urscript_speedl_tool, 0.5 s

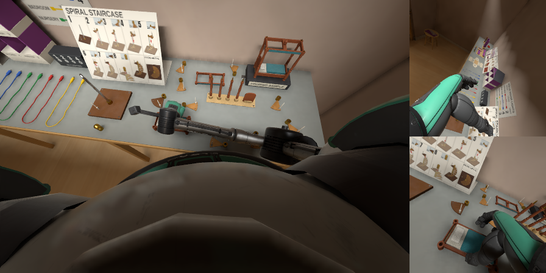R -156 534 303, -26 96 5, 16 -1 99, 72, tips 15 3 124, 24 90 126, 6 91 125, -10 40 66, -21 39 60. L -460 -82 289, -12 45 88, 92 -27 27, 96, tips 15 12 123, 21 -106 124, 4 -106 125, -13 -107 122, -28 -104 102. Base. Head -8 68. Camera 603, 0 93 37, 100 0 0

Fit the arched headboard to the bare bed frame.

speedl(in_tool([-0.014, -0.001, -0.053, -0.08, -0.02, -0.01]), a=5) # right
rq_move(119) # right
set_thumb([0.000, 0.024, 0.000]) # right
set_index([0.000, -0.018, 0.000]) # right
set_middle([0.000, -0.024, 0.000]) # right
set_ring([0.000, 0.000, 0.000]) # right
set_little([0.000, 0.000, 0.000]) # right
speedl(in_tool([0.000, 0.000, 0.000, 0.00, 0.00, 0.00]), a=5) # left
rq_move(0) # left
set_thumb([0.000, 0.000, 0.000]) # left
set_index([0.000, 0.000, 0.000]) # left
set_middle([0.000, 0.000, 0.000]) # left
set_ring([0.000, 0.000, 0.000]) # left
set_little([0.000, 0.000, 0.000]) # left
set_base([0.000, 0.000, 0.000])
set_head([0.00, 0.00])
